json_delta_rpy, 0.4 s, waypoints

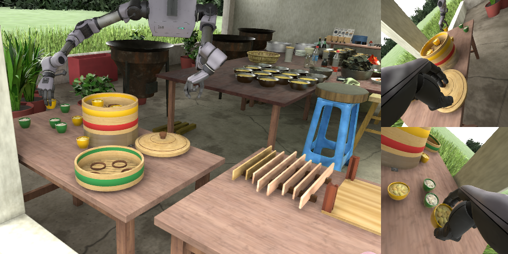R 340 -668 122, -1 0 -100, 100 6 -1, 53, tips 14 12 124, 23 80 125, 5 80 125, -12 42 57, -27 38 52. L 556 130 252, -1 0 -100, 0 100 0, 32, tips 15 -23 125, 23 -70 125, 5 -70 125, -11 -40 66, -27 -38 59. Base. Camera 2245 24 711, -94 5 -35, 4 100 5

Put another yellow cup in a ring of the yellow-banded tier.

{"right": {"position": {"x": 57.8, "y": 65.9, "z": 50.7}, "rotation": {"roll": 0.3, "pitch": -0.2, "yaw": 9.9}, "grip": 0.39, "thumb": {"thumb_x": 1.4, "thumb_y": 17.9, "thumb_z": -2.6}, "index": {"index_x": -0.9, "index_y": -9.5, "index_z": -0.9}, "middle": {"middle_x": 0.0, "middle_y": -8.6, "middle_z": -1.9}, "ring": {"ring_x": -0.1, "ring_y": 1.6, "ring_z": -1.0}, "little": {"little_x": 0.1, "little_y": 0.4, "little_z": -1.1}}, "left": {"position": {"x": -0.2, "y": 0.1, "z": -0.1}, "thumb": {"thumb_x": 0.1, "thumb_y": -0.1, "thumb_z": 0.0}, "index": {"index_x": 0.0, "index_y": -0.8, "index_z": 0.5}, "middle": {"middle_x": 0.0, "middle_y": -0.1, "middle_z": 0.0}, "ring": {"ring_x": -0.1, "ring_y": 0.0, "ring_z": 0.1}, "little": {"little_x": -0.3, "little_y": 0.1, "little_z": 0.1}}, "base": {"forward": 0.0, "left": 0.1, "turn_left": 0.0}}
